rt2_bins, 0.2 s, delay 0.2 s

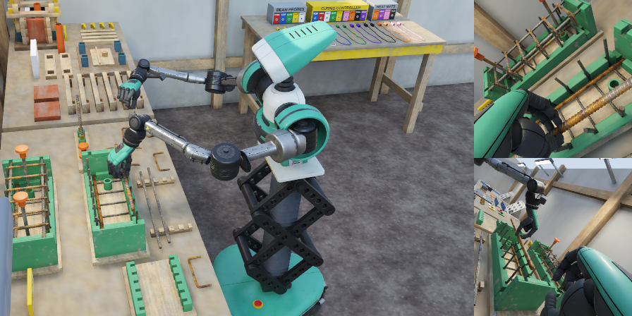R 578 -302 239, 25 51 -82, 37 73 57, 9, tips 18 30 106, 18 64 108, 6 43 74, -10 40 66, -21 39 60. L 631 62 181, -20 -1 -98, -98 -6 20, 8, tips 16 -36 124, 24 -59 125, 6 -59 125, -9 -40 63, -19 -36 58. Base. Camera 696 1618 1284, -25 -80 -55, -97 25 7

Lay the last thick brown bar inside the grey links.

0 128 128 128 128 128 128 231 128 128 128 128 128 128 128 128 128 128 128 128 128 128 128 135 129 122 128 129 129 255 128 128 128 128 128 128 128 128 128 128 128 128 128 128 128 128 128 128
